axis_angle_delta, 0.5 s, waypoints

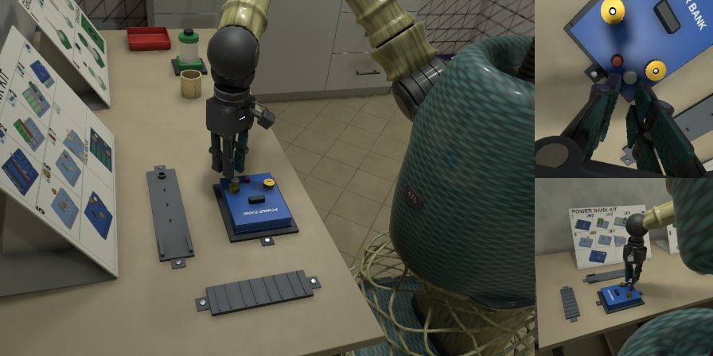R 561 -131 68, 0 0 -100, 82 57 0, 19. Camera 743 566 609, -28 -73 -62, -95 29 9

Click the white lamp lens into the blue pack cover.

position: -0.2 0.1 1.3; rotation: -0.67 0.74 0.04 0.1; gripper: 5.9
